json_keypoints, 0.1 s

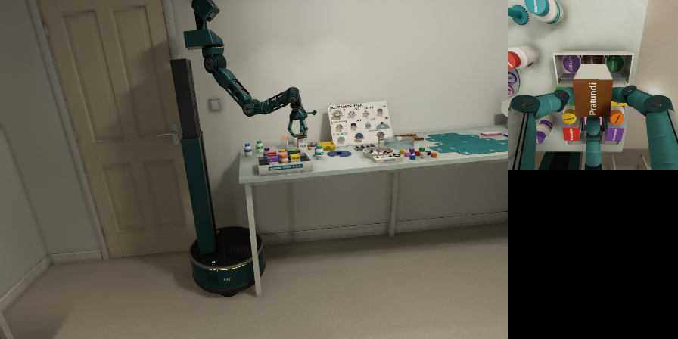R 510 -219 1032, 0 0 -100, -53 -85 0, 39, tips 0 -32 152, 27 16 152, -18 10 149. Base. Camera 169 -1840 1396, 4 95 -31, 99 -7 -9
{"arm": {"points": [509.9, -219.6, 1151.8, 526.1, -194.3, 1031.9, 494.4, -244.6, 1031.8], "thumb": [0.0, -32.1, 152.5], "index": [27.2, 15.7, 152.4], "middle": [-17.9, 10.3, 148.8]}, "base": [0.0, 0.0, 0.000]}

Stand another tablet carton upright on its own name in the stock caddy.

{"arm": {"points": [512.0, -219.5, 1132.8, 524.0, -200.6, 1012.8, 500.4, -238.0, 1012.7], "thumb": [0.0, -22.7, 149.7], "index": [16.2, 8.7, 148.4], "middle": [-17.3, 10.0, 148.2]}}
